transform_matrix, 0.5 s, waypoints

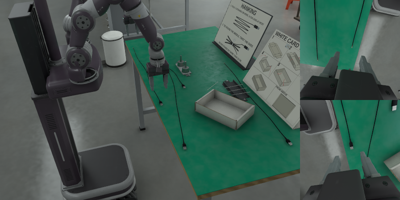R 389 -230 105, 0 1 -100, 100 -1 0, 55. L 404 467 109, 2 1 -100, -100 0 -2, 55. Base. Camera 111 -1379 838, 16 81 -56, 97 -24 -7
right matrix: 0.006 1.000 -0.003 0.389 1.000 -0.006 0.006 -0.230 0.006 -0.003 -1.000 0.105; gripper: 0.055
left matrix: 0.002 -1.000 0.017 0.404 -1.000 -0.001 0.012 0.467 -0.012 -0.017 -1.000 0.109; gripper: 0.055
base: 0.000 0.000 0.000

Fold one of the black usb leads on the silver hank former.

right matrix: -0.015 1.000 -0.005 0.395 1.000 0.015 0.006 -0.229 0.006 -0.005 -1.000 0.016; gripper: 0.026
left matrix: -0.008 -1.000 0.007 0.396 -1.000 0.008 0.011 0.467 -0.011 -0.007 -1.000 0.016; gripper: 0.014
